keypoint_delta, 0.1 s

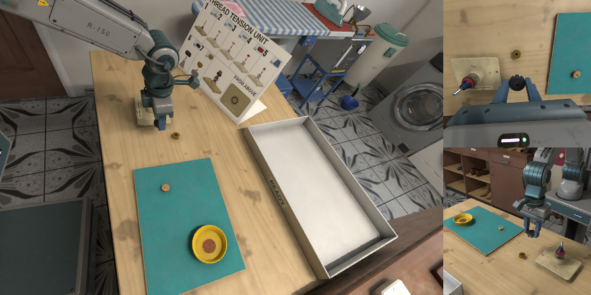R -70 504 417, 0 100 0, 36 0 -93, 35. Camera 598, 19 81 56, 97 -23 0

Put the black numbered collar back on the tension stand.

R489461526500500496497500505
